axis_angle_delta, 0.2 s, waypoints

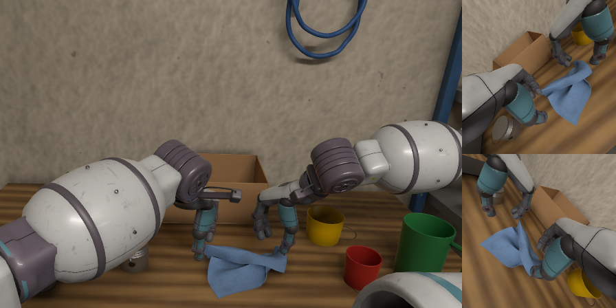R 608 224 967, 1 0 -100, 85 53 1, 48, tips 21 24 153, 29 91 155, 6 92 154. L 590 386 966, 1 -1 -100, -98 22 -1, 47, tips 21 -25 153, 30 -92 154, 6 -92 154. Camera -117 417 1447, 93 -11 -35, -9 -99 7

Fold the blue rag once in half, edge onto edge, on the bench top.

right position: 0.5 -1.2 -0.6; rotation: 0.00 0.00 1.00 15.2; gripper: 2.9; thumb: 0.0 1.1 0.0; index: 0.0 -0.9 0.0; middle: 0.0 -1.0 0.0
left position: 2.9 -0.7 -0.5; rotation: 0.01 0.02 -1.00 7.8; gripper: 3.7; thumb: 0.0 -0.5 0.0; index: 0.0 0.5 0.0; middle: 0.0 0.6 0.1
